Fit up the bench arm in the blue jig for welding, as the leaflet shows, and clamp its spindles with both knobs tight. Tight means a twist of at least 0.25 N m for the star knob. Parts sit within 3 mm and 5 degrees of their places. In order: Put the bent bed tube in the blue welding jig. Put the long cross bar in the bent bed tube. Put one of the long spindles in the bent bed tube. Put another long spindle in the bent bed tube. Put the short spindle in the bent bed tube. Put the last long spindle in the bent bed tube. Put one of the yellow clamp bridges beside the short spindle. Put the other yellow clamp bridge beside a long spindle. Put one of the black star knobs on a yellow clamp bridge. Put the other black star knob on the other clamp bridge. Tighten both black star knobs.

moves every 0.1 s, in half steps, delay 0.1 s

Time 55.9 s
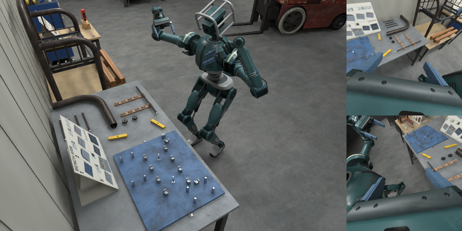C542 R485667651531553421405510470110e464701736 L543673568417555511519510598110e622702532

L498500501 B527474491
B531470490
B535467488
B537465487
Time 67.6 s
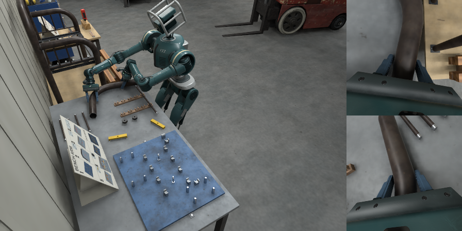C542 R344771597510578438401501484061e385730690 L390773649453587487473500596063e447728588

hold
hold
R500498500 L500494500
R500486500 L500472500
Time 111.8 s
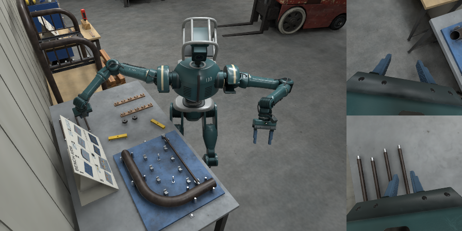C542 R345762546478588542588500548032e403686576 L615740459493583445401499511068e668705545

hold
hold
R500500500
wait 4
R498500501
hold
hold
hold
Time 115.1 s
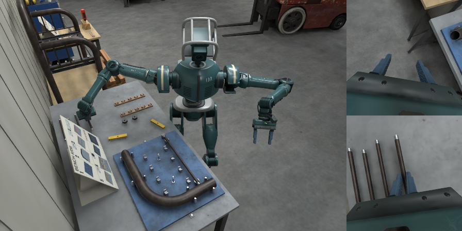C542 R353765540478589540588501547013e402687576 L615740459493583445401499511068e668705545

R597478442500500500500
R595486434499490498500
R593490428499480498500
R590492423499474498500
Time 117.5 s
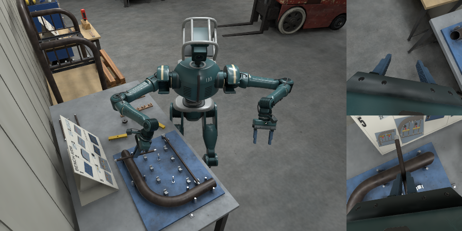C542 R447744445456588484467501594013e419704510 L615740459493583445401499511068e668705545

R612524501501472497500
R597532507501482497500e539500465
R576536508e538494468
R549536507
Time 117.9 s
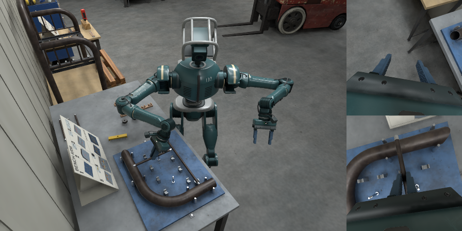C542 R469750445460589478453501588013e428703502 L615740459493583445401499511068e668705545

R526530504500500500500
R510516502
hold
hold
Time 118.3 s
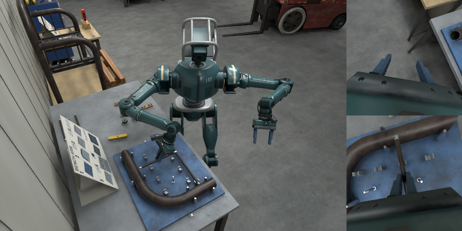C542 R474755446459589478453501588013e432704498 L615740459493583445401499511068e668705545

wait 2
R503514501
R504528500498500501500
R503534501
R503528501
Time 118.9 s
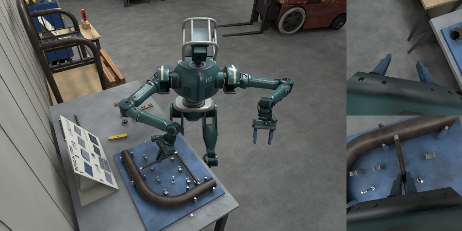C542 R474758446459589478453501588013e433706498 L615740459493583445401499511068e668705545

R501526502
R500522500
R500514500
hold
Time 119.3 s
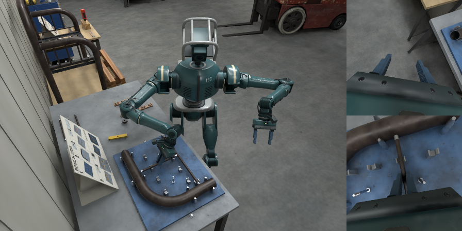C542 R474764446459588477453501588013e433709498 L615740459493583445401499511068e668705545

hold
R500500500500500500513
hold
hold
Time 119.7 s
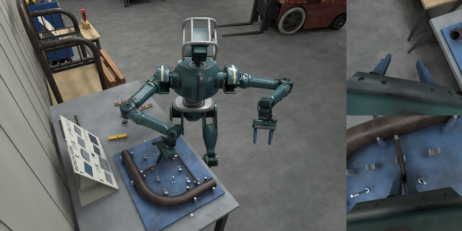C542 R474764446459588477453501588019e433709498 L615740459493583445401499511068e668705545

hold
R498496501
R489476505
R477454512
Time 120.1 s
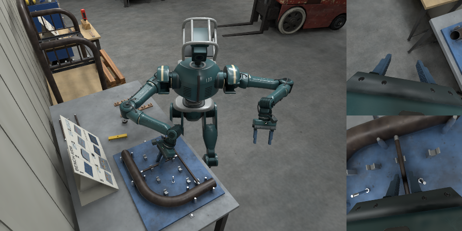C542 R474764446459588477453501588026e433709498 L615740459493583445401499511068e668705545

R450448526
R425454538500500500507
R407466548502502499500
R405476551502504499500
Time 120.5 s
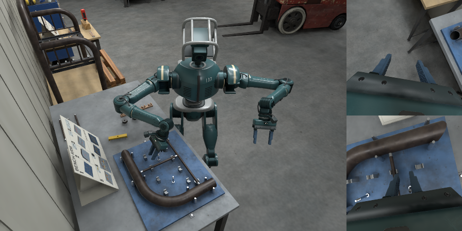C542 R462754453460588477453502588032e424705505 L615740459493583445401499511068e668705545

R402488555501512502500
R402494556501522502500e445492579
R403498558500528500500e454492579
R401500559500530500500
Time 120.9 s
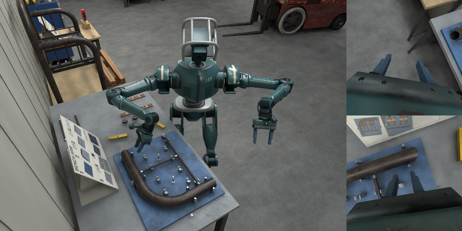C542 R442751464457588481462501593033e410703522 L615740459493583445401499511068e668705545

R402502561501532502500
R405504562501532502500
R408506563501534502500
R407506566501536502500
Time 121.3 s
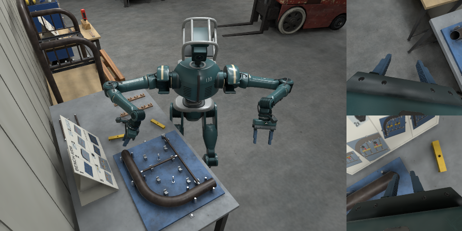C542 R421752477454588491484501599033e403703540 L615740459493583445401499511068e668705545

R408506565501538502500
R412506563501538502500
R417508563500540500500
R419508564500540500500
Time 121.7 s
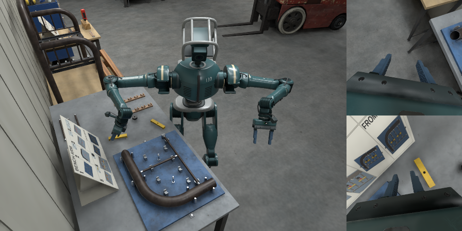C542 R402753490453588505512501599033e400703555 L615740459493583445401499511068e668705545

R422506565501538502500
R424504565501538502500
R424502566501538502500
R423502569501538502500e504504544
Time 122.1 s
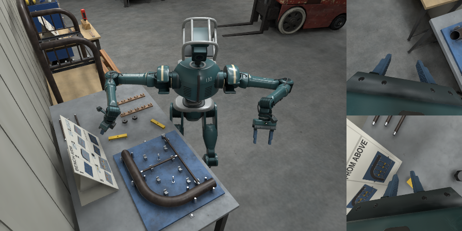C542 R386755504456588518539501592033e400702567 L615740459493583445401499511068e668705545

R421500572501538502500e506506543 Le497506499
R419496573501538502500
R418492571501538502500
R415492570501536502500
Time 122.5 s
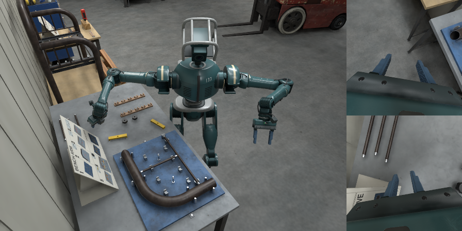C542 R372755517461588528560501580033e401702576 L615740459493583445401499511068e668706545

R409492562501532502500
R405494557501530502500
R403502547501528502500
R404512540501526502500
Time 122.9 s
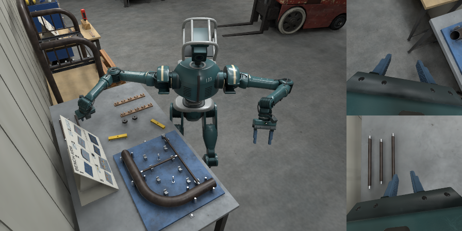C542 R350753532470588538580501560033e401701578 L615740459493583445401499511068e668706545

R417524530501522502500
R434530523501518502500
R459532512
R478530505
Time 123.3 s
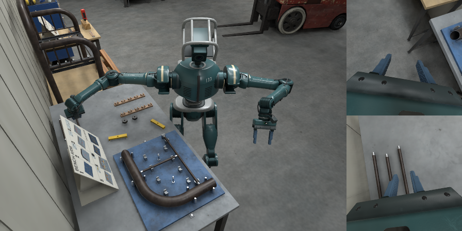C542 R334758539477587543588500547033e400702569 L615740459493583445401499511068e668706545

R493518499
hold
R501500497500500500500
hold
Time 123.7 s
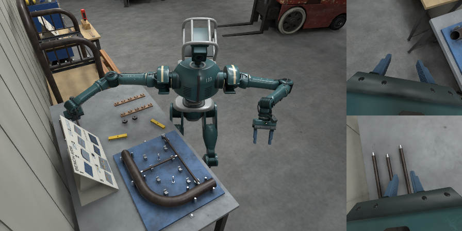C542 R333762539476587543588501547033e400702567 L615740459493583445401499511068e668706545

hold
R501518497
R503534497
R502542499
R501540502
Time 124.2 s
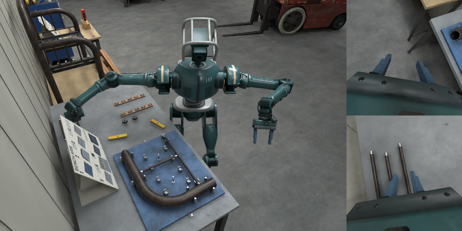C542 R333765538476587543588501547033e400703566 L615740459493583445401499511068e668706545

R500534500499500498500
R502526499
R502514499
hold
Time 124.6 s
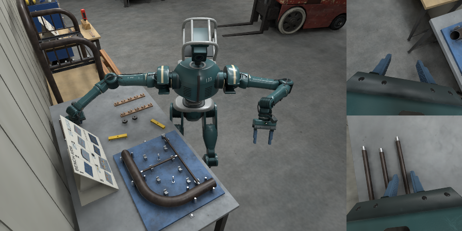C542 R333772538477587543588500547033e400703563 L615740459493583445401499511068e668706545

hold
R500500500500500500468
hold
hold
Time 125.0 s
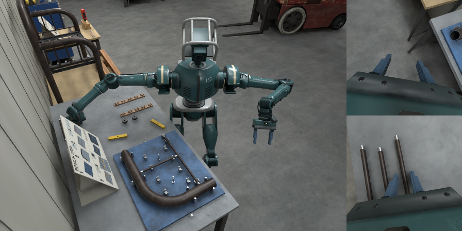C542 R333773538477587543588500547027e400703563 L615740459493583445401499511068e668706545

hold
hold
hold
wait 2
R510478498
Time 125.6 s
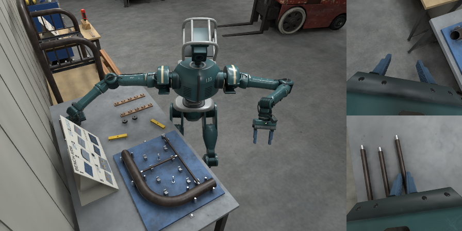C542 R334773538477587543588500547013e400703563 L615740459493583445401499511068e668706545

R524456496500498500500
R552444490500488500500e505494561 Le498500501
R580448482500480500500e506498574
R595460473500474500500
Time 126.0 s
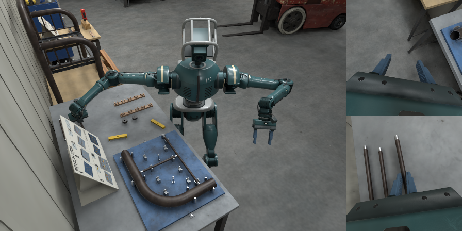C542 R341764537474587541585500552013e400702570 L615740459493583445401499511068e668706545

R599470467500472500500
R601478462501470497500
R601482455501468497500
R598488450501468497500e498504501
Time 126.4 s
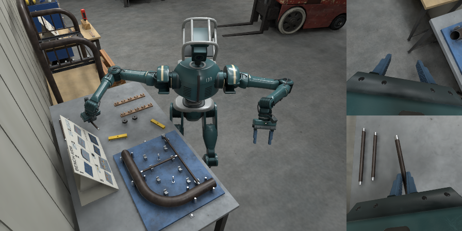C542 R362758530466587535573501569013e402701582 L615740459493583445401499511068e668706545

R596490444500466500500
R592492437500462500500
R589492434501462497500
R584494432501462497500
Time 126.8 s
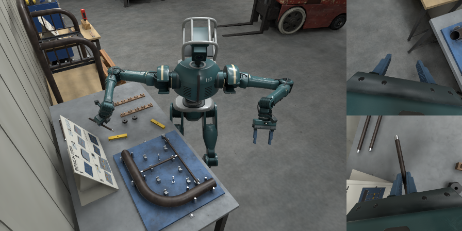C542 R381756518457587525553501585013e402701580 L615740459493583445401499511068e668705545

R578494430499462498500
R575492427500460500500
R572492426500460500500
R569492423500462500500
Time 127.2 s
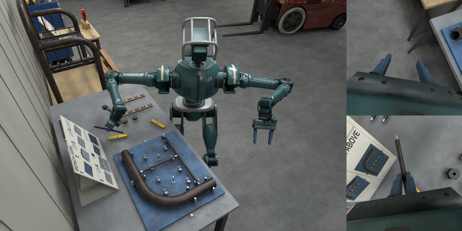C542 R397754504452587513527500596013e400702570 L615740459493583445401499511068e668705545

R568492422499462498500
R568490417500462500500
R569490415500462500500
R570488412500462500500
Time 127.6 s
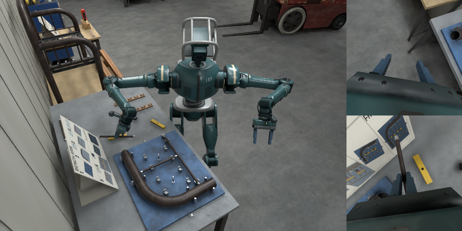C542 R411752487451587499499500600013e400703554 L615740459493583445401499511068e668705545

R572488411500464500500e518498413
R572488411500466500500e525496412
R572488411498468501500e530494415
R574488415497470499500e536496418
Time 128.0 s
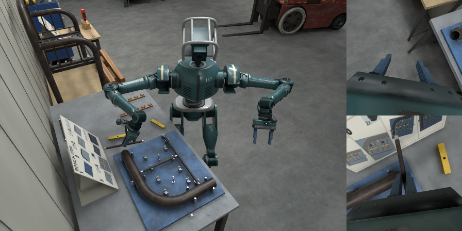C542 R426750468452587488474500597013e404703536 L615740459493583445401499511068e668705545

R576486416499472498500e541494420
R578488419500476500500
R583490421498478501500
R586490427
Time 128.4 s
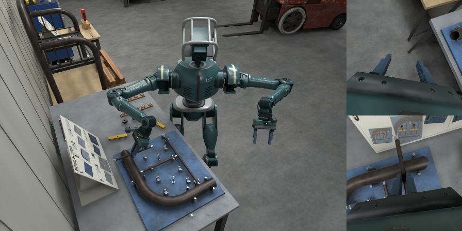C542 R442748451456587479456500590013e413702519 L615740459493583445401499511068e668705545

R588492432
R591496438
R595500443
R596504451
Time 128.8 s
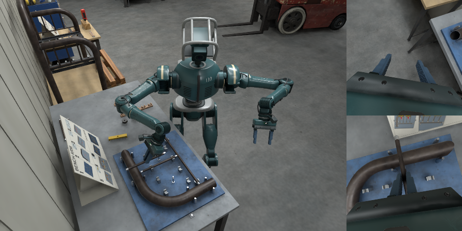C542 R459747438457587477453500588013e427702502 L615740459493583445401499511068e668705545

R597510457
R585518469e574502460
R569526478
R543528488
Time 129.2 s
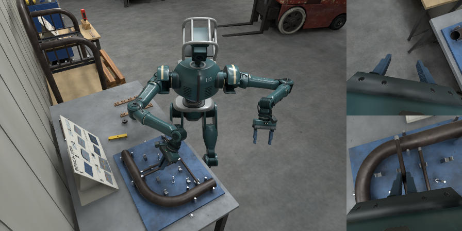C542 R480750429457587477453500588013e445703491 L615740459493584445401499511068e668705545

R522526495
R508516499
R503506501500498500500
hold
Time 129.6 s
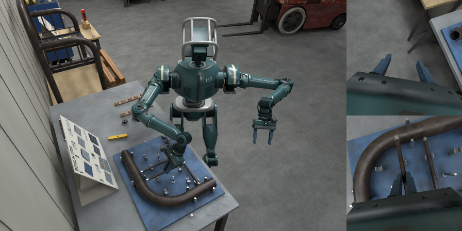C542 R485755428457587476453501588013e451705489 L615740459493583445401499511068e668705545

hold
hold
R501512502
R501528502
R501534502
